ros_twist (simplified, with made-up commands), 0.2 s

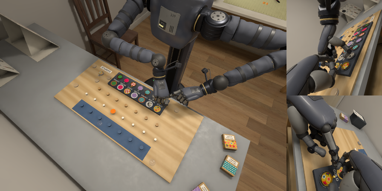R 387 207 864, 0 -1 -100, 60 80 0, 21, tips 17 22 107, 17 72 108, 6 43 74, -10 40 66, -22 39 59. L 338 277 874, 33 -25 -91, -72 56 -41, 0, tips 33 -78 94, 29 -110 121, 5 -40 64, -10 -37 59, -22 -38 54. Base. Camera 785 421 1582, -41 -36 -84, -67 74 1

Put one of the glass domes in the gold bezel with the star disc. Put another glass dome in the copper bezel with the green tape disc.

right_twist: {linear: {x: 0.000, y: 0.000, z: 0.000}, angular: {x: 0.00, y: 0.00, z: 0.00}}
right_gripper: {position: 0.021}
right_thumb: {thumb_x: 0.000, thumb_y: 0.000, thumb_z: 0.000}
right_index: {index_x: 0.000, index_y: 0.000, index_z: 0.000}
right_middle: {middle_x: 0.000, middle_y: 0.000, middle_z: 0.000}
right_ring: {ring_x: 0.000, ring_y: 0.000, ring_z: 0.000}
right_little: {little_x: 0.000, little_y: 0.000, little_z: 0.000}
left_twist: {linear: {x: -0.009, y: 0.073, z: 0.050}, angular: {x: 0.00, y: 0.00, z: 0.00}}
left_gripper: {position: 0.000}
left_thumb: {thumb_x: 0.000, thumb_y: 0.000, thumb_z: 0.000}
left_index: {index_x: 0.000, index_y: 0.000, index_z: 0.000}
left_middle: {middle_x: 0.000, middle_y: 0.000, middle_z: 0.000}
left_ring: {ring_x: 0.000, ring_y: 0.000, ring_z: 0.000}
left_little: {little_x: 0.000, little_y: 0.000, little_z: 0.000}
cmd_vel: {linear: {x: 0.000, y: 0.000}, angular: {z: 0.00}}
